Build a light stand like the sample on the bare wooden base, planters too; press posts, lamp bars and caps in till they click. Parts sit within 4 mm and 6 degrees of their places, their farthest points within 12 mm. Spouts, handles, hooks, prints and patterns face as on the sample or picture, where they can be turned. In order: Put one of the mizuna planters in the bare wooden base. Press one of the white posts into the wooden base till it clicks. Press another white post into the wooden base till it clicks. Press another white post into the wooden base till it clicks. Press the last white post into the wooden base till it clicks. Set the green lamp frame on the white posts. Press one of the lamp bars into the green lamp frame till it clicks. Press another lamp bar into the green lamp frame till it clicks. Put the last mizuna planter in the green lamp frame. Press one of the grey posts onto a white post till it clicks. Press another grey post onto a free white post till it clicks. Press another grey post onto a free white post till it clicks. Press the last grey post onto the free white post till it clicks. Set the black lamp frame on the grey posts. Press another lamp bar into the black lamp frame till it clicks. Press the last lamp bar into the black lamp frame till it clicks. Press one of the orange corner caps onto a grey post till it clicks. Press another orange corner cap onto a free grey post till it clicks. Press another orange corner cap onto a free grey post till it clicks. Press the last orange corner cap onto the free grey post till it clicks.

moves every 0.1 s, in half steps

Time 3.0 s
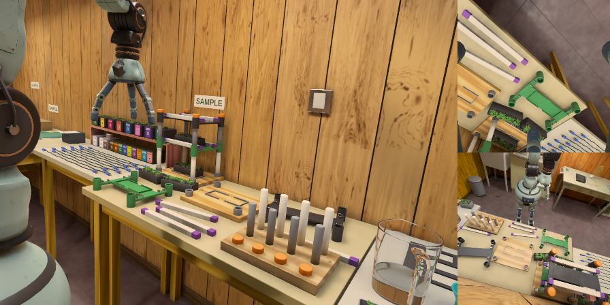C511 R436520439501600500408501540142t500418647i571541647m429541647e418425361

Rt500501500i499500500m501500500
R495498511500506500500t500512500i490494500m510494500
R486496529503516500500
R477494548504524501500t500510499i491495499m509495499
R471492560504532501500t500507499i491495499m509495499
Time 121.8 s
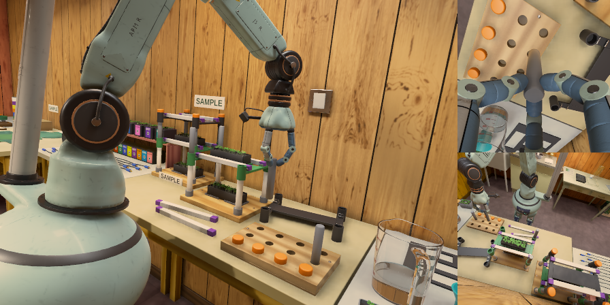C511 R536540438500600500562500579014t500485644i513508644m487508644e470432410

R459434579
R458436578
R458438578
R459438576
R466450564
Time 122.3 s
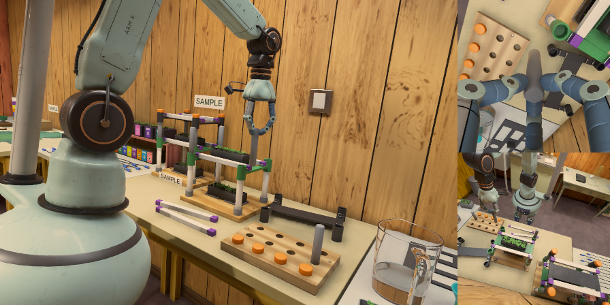C511 R525523458500600499562500579014t500485644i513508644m487508644e460429410

R473466550
R479486542m527483479
R481502536
R484522528
R490532520
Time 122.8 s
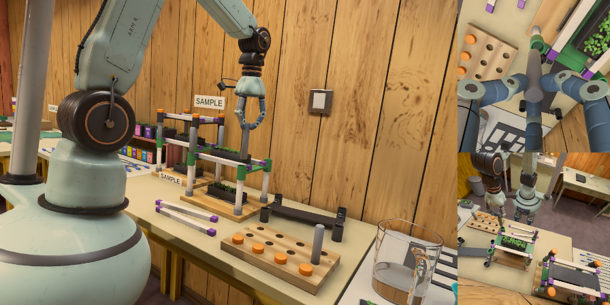C511 R519523468500600500562500579014t500485644i513508644m487508644e460429412

R496524509
hold
hold
hold
R499506504
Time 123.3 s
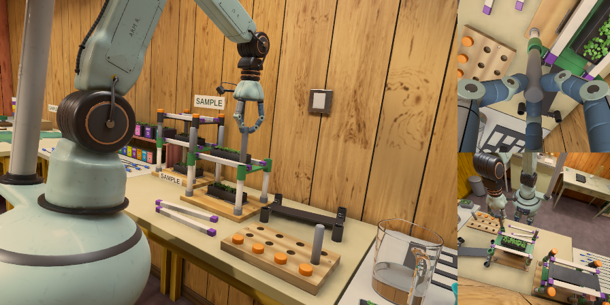C511 R519525469500600500562500579014t500485644i513508644m487508644e461430413

R498514506498500499500
R499524504
R500530500
R501534498t500523484i473483478
R501536498
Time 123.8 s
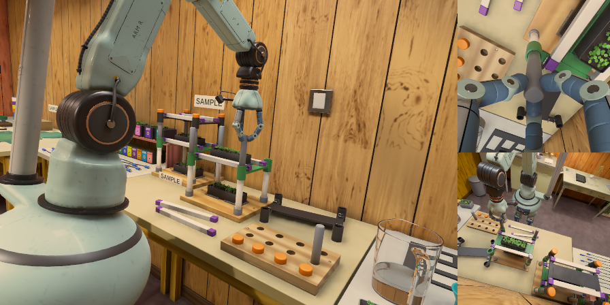C511 R519533470500600499562501579014t500485644i513508644m487508644e463431416

R500534500
R498536499
R500536500t500522487i472483478m528484478
hold
Ri473484480m527484480
hold
R500530500t500517492i479487486m522487486
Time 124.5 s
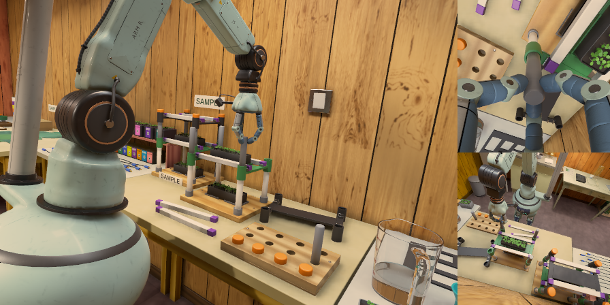C511 R519534470501600500562499579014t500485642i513508642m487508642e463431417

R500516500t500506498i492495497m508495497
R500502500t500499500i500500501m499500500
R500500500
R500498500t500500499i500500499
R501476496
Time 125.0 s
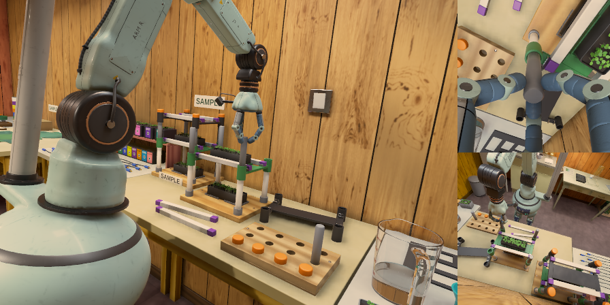C511 R519533470500600499562501579019t500482643i515509644m485509643e463431416

R504452491
R513446479i498499499m502499499
R519458467t500500501i500499500m499501501
R524480463t500496502i504502502m496502502
R526502462t500494503i505503503m494503503
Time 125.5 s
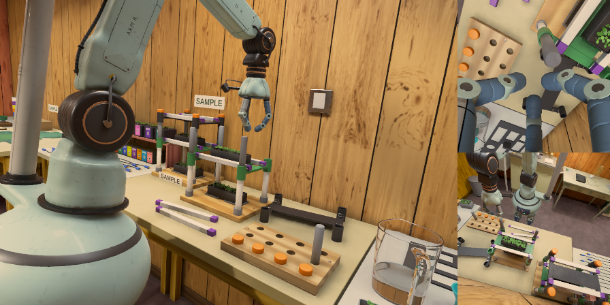C511 R523523462500600499562500579022t500481644i516510644m484509644e460429412

R533520452t500494503i505503503
R541532438m496502502
R546544427t500498501i502501501
R551552421
R552554419t500499500
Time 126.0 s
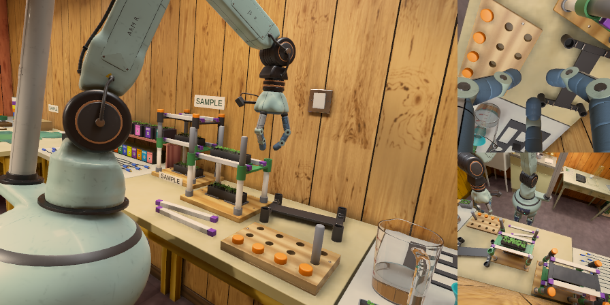C511 R535534444500600500562500579031t500476647i520512646m479512646e466430410

R555554419i501500500
R553554417
R552554419
R552552419
R554552420501500498500
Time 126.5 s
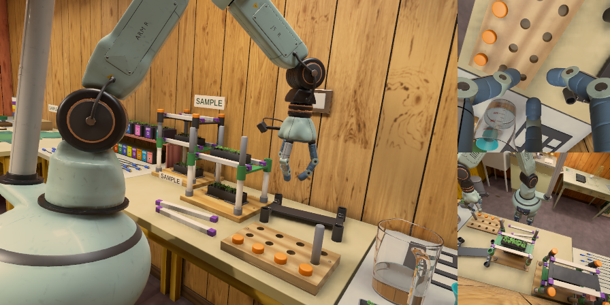C511 R550549422499600500562500579032t500476647i521512646m479512646e479435408

R552552419
R551552421
R549550427
R541548438
R526550462
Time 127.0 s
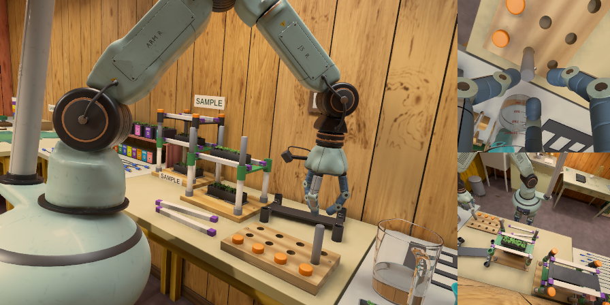C511 R562562403500600501562500579032t500476647i521512646m479512646e494444403

R511556481
R505554494
R501544498
R500526500
hold
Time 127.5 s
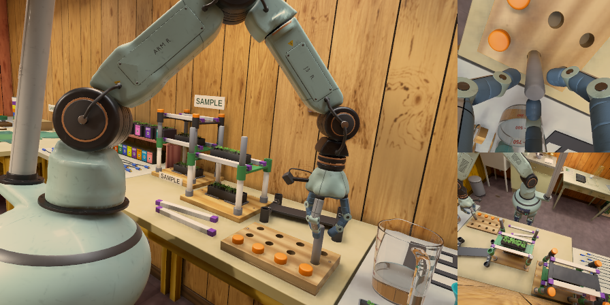C511 R563573401500600500562500579032t500476647i521512646m479512646e502449402

hold
hold
R497500500t500511500i491495500m509495500
R496500502497502500500t500507498i491495497m508495497
Rt500503500i497498500m503498500
Rt500501500i499500500m501500500
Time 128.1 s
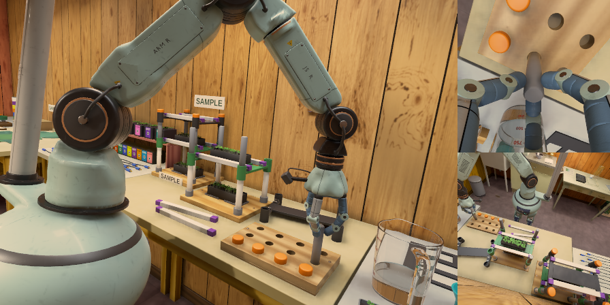C511 R563573401500600499562501578019t500482646i515509646m485508646e501449403

Rt500512495i486492493m514493493
R501498498t500523487i473484481m527485481
R500494500t500527483i467481473m532481473
R500488500i469482474m531482475
R499468502t500525484
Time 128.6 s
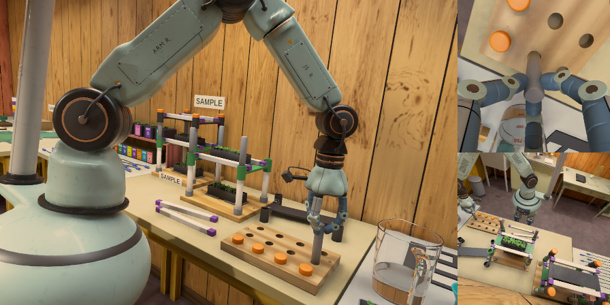C511 R563572401500600499562501578014t500485645i513508645m487508645e501449403

R499450504
R497442518
R494446535
R490452557
R488458578
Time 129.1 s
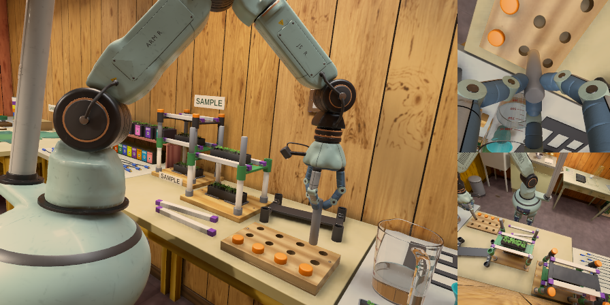C511 R561558409500600499562501578014t500485645i513508645m487508645e492443405

R485458591
R483458597502500501500
R482458599
R482458599
R483456597
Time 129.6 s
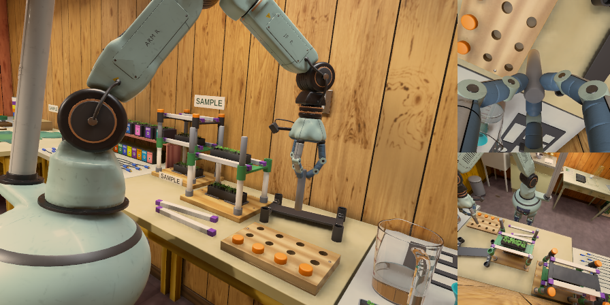C511 R557546435500600499562501578014t500485645i513508645m487508645e485440413

R483458597
R483458597
R483458597
R482460596
R482458599
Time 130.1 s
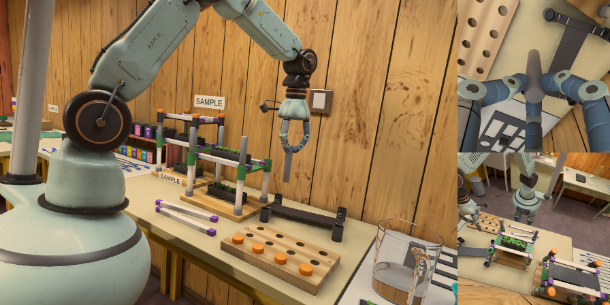C511 R552535461500600499562501578014t500485645i513508645m487508645e482441421

R482456599
R483458597
R485460595
R483460594
R484466583
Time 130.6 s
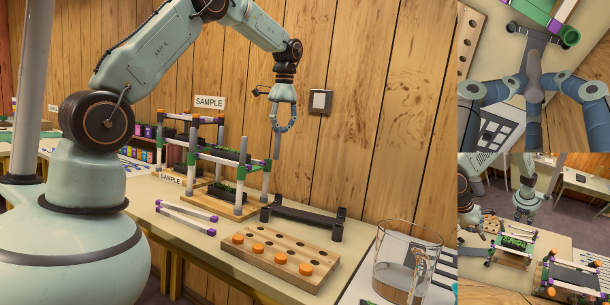C511 R548523488500600499562501578014t500485645i513508645m487508645e483447432

R489478566
R491492553
R494506542
R496522532
R496534522
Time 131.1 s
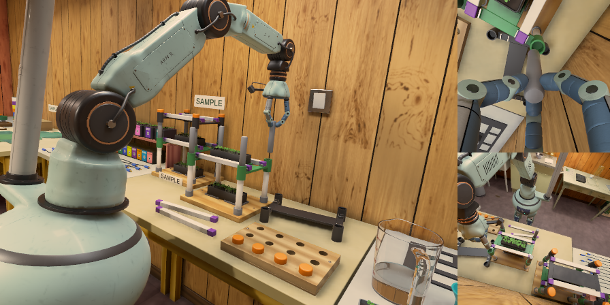C511 R545522502500600499563501578014t500485645i513508645m487508645e485454440

R497524510
hold
hold
hold
hold
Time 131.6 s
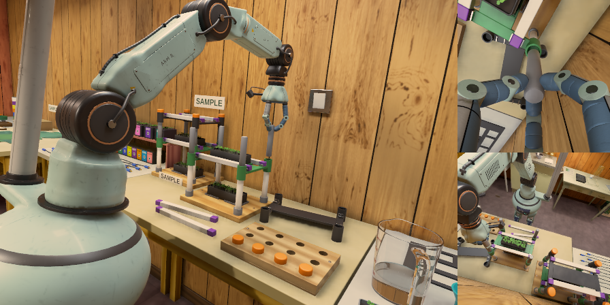C511 R545525503500600499562500578014t500485645i513508645m487508645e485455441

R501506498i469481474
R500514497503500500500
R500524497
R498532499
R500538500
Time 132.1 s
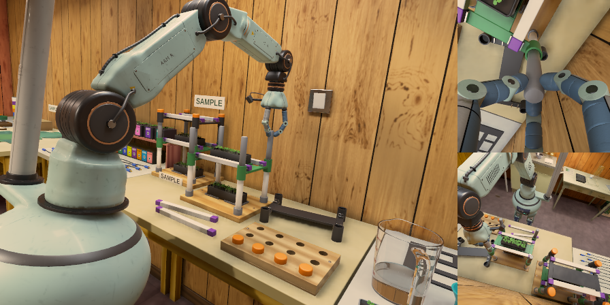C511 R545531503500600501562499578014t500485645i513508645m487508645e485455440

R500538500
R500538500
R500544500
R500544500
hold
R502542501
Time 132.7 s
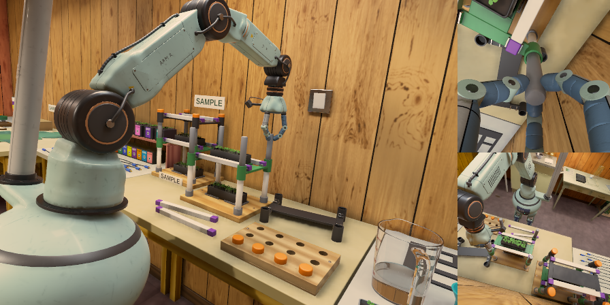C511 R545534503501600502562498578014t500487643i513509644m488508644e485455441

Ri469481476
R502538501t500518490i476485484m524485484
R502520501t500506497i491494496m509494496
R502504501t500499500i500500501m499500500
R502500501t500497500i502501500m498501500
R500498500t500496500i503502500m497502500
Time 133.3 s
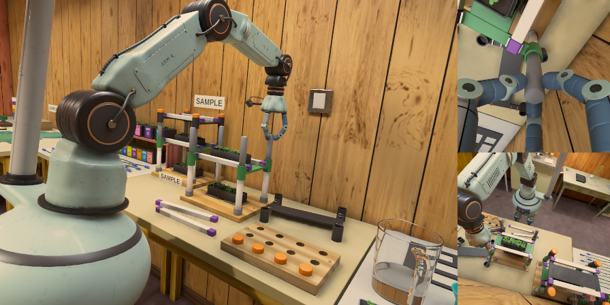C511 R545534503500600501562499578019t500483644i516510645m485509644e485455441

R501478498t500481501i516509500m484510501
R505458496500498500500t500468502i529517501m471516502
R517452487500496500500t500463502i533518501m467518502
R527458480500494500500i523513501
R535476476500494500500i511506500
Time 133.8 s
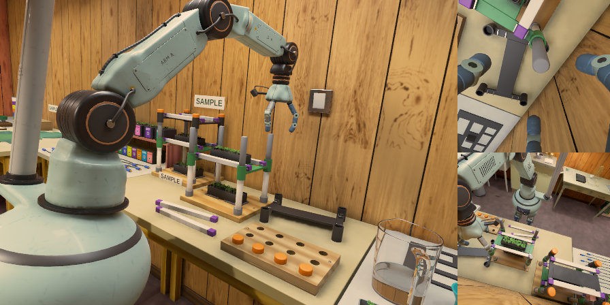C511 R549524500500600501560499580099t500442647i550529647m451528647e486454439

R538496471498494499500
R546514467497492500500
R553530462500490500500
R552560463500490500500
R544582468500492500500
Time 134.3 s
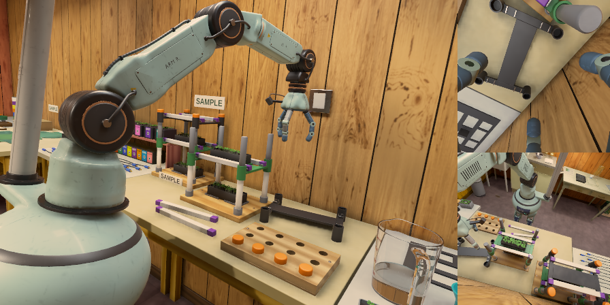C511 R562533490500600500553500585103t500440647i551530647m449530647e493458437

R536594474500492500500
R532598476500494497500
R531600478500494497500
R531600478500494500500
R529598477500494500500
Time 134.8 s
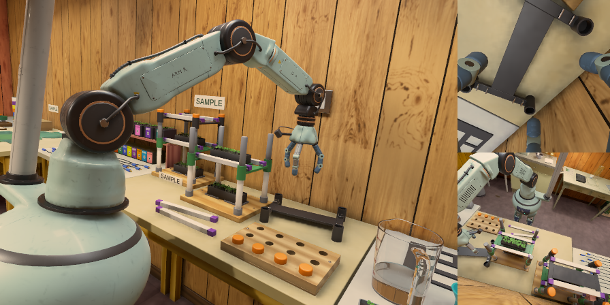C511 R571560484500600500548500588103t500440647i551530647m449530647e502468438

R529598477501494498500
R528598478501494498500
R529592481
R523574485498496499500
R515552489
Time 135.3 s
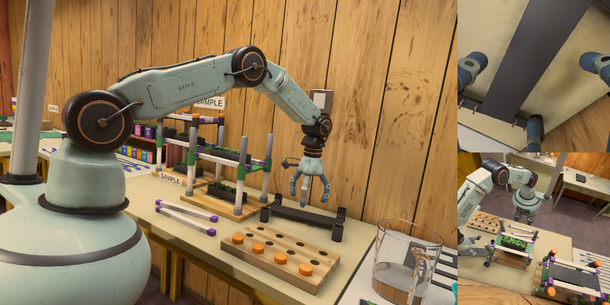C511 R578583479500600500543500590103t500440647i551530647m449530647e510482438

R508526493
R502508497
hold
hold
R498518503
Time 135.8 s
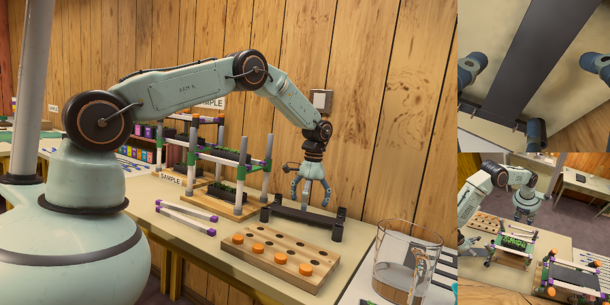C511 R579585478501600500543500590103t500440647i551530647m449530647e511484438

R496538505500500503500
R498544503
R499540502500500500500
R500524500
hold
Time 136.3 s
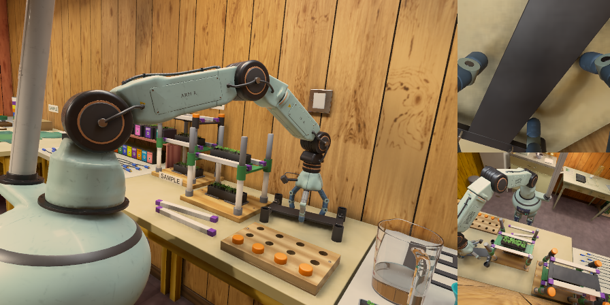C511 R578594479500600500543500590103t500440647i551530647m449530647e513491440

hold
hold
Rt500513500i492495500m508496500
Rt500517500
hold
Rt500508500i498499500
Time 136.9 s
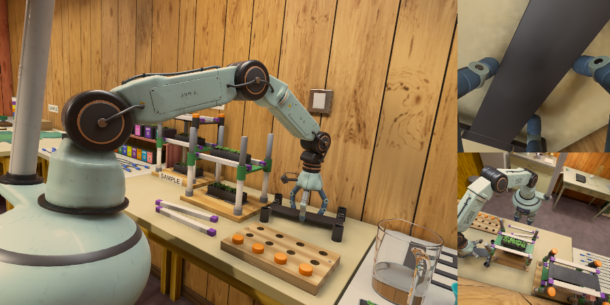C511 R578594479500600500543500590086t500452647i545526647m455527647e513490440

Rt500512498i498498500m503497500
Rt500516497i497497500m504495500
Rt500519495i496495500m505492499
Rt500519495i496493500m505489499
Rt500519496i496490500m506486499
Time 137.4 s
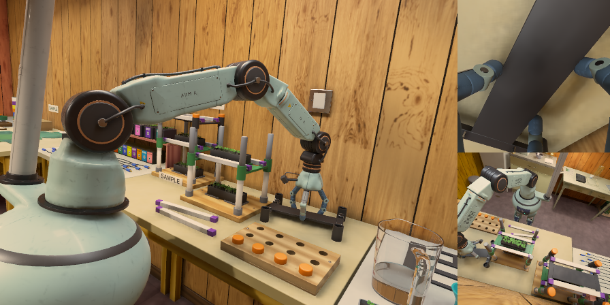C511 R578594479500600500543500590083t500457646i544529647m455528646e513490440

Rt500519496i495487499m507484498
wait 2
R498470499
R498438499
R500406500
R500388500
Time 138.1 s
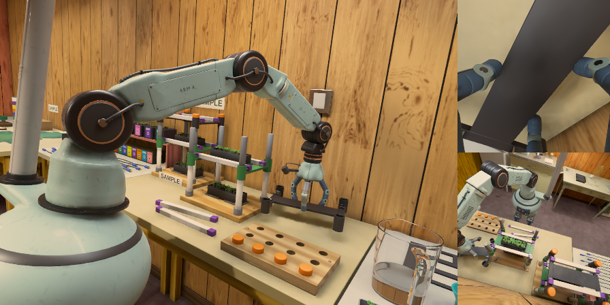C511 R578584479500600500543500590083t500456647i544527647m455527646e511483438

R500380500
R501384498
R501384498
R500384500
R500386500
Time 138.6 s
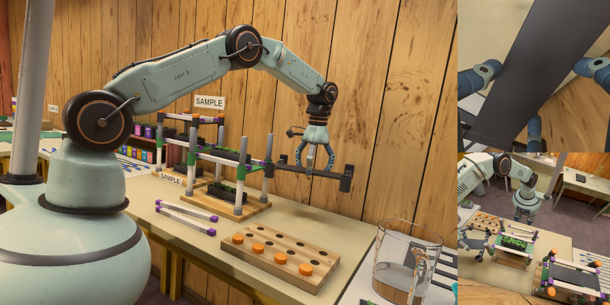C511 R578552479500600500543500590083t500456647i544527647m455527646e506471435

R500386500
R494396501
R488410503
R473430510500502500500
R455452517500504500500
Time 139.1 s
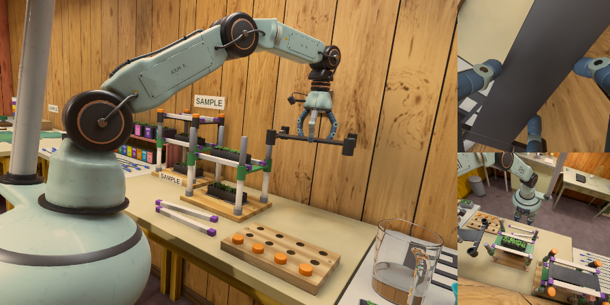C511 R575527480500600500544500590083t500456647i544527647m455527646e502464433

R433466528500506500500
R415472535499508502500
R403476541499508502500
R398478542500510500500
R395480542500510500500
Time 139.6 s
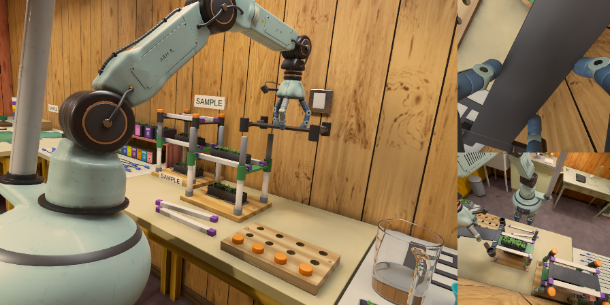C511 R553520489501600500551500586083t500456647i544527647m455527646e486450433

R396480540500510503500
R398482542500510503500
R399482543499510502500
R404482539500508500500
R411484537502508501500
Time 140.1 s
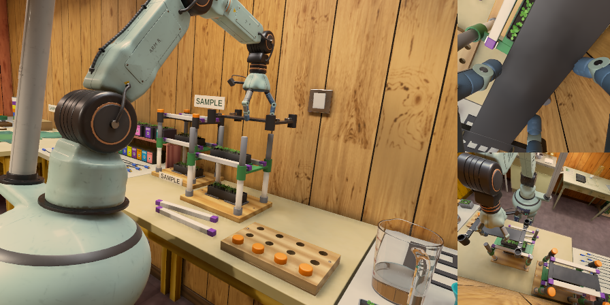C511 R525516501501600500558500581083t500456647i544527647m455527646e472441433

R428494527500506503500
R447506521499504502500
R467522515499504502500
R477530511
R489520502
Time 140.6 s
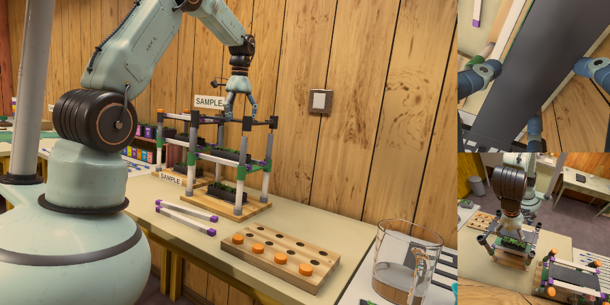C511 R512520506500600500562500579083t500456647i544527647m455527646e467440434

hold
hold
R500496500
hold
R498502499502500501500
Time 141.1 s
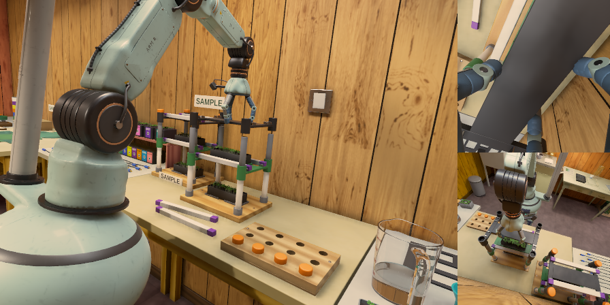C511 R511522506500600500562500579083t500456647i544527647m455527646e467440434

R497508498500498503500
R498514499
R500518500
R498520499
R498520499
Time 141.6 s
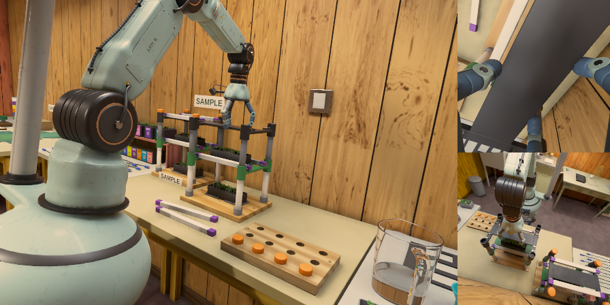C511 R511527506499600500561501579083t500455647i544527647m456527646e467441435

R500516500
R500510500
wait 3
R500500500t500501500i500499500m500499500
Rt500501500i500500501m500500501
Rt500498500i502501500m498501500
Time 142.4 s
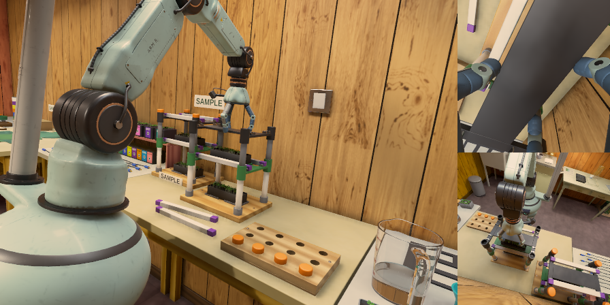C511 R511529506499600500561501579086t500454647i544528647m455528647e468441435

Rt500497500i504501500m497501500
Rt500487500i510504500m491504500
R498496499t500486500i511504500m489505500
R498484499t500491500i506502500m494502500
R500472500i499499500m501499500
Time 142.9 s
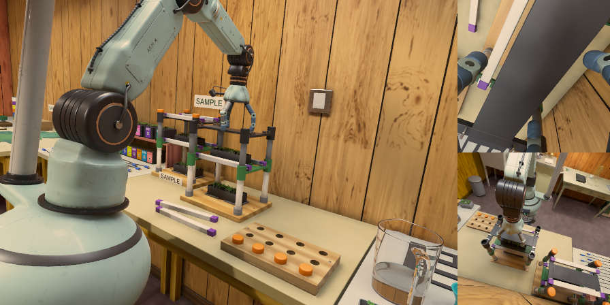C511 R511527506499600500561501579109t500440647i554532647m445532647e468441435

R500480500m503498500
R500492500
hold
Ri500499499
R500498500t500504499i497497499m505497500
R496478492t500510500i491494500m510494500
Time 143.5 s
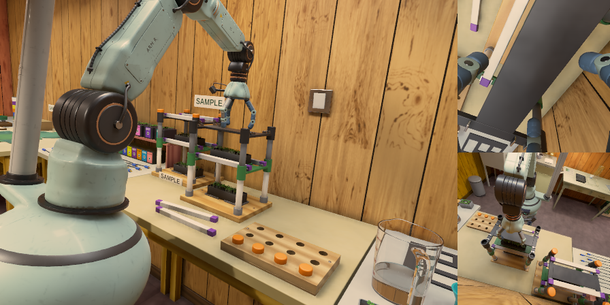C511 R511524506499600500561501579099t500442647i550529646m450529647e467441434

R489460485t500510500i489494500m510494500
R482462474t500508500i489494500m510494500
R476474465t500505500i490494500m510494500
R473492463t500504500i490494500m510494500
R472510460500500500500t500511500i490494500m510494500
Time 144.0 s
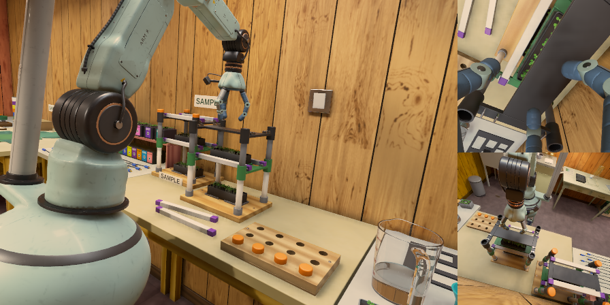C511 R505518497499600500561500579067t500454647i534519647m466520647e462435426

R465532450t500512500i491495500m509495500
R456548438500498500500t500512500i495498500m504497500
R456566438t500506500i497498500m503498500
R460580446t500501500i499499500
R467590454t500504498i493496498m507496498
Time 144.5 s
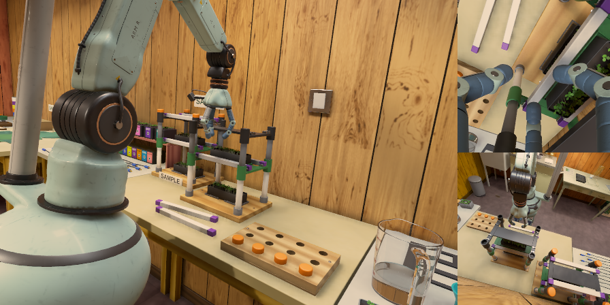C511 R494535482499600501560500580047t500467647i527515647m473515647e457430417

R470592456t500501500i499500500m501500500
R470592456t500505499i496498499m504498499
R468592456t500501501i502501501m498501501
R468594456500500497500
R470594456
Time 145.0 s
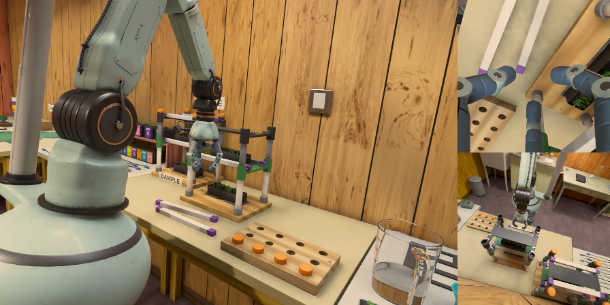C511 R486561470500600500560500580043t500470647i525515647m475515647e458431420

R470592456t500499500
R469592458
R469592458
R471588459
R478570469
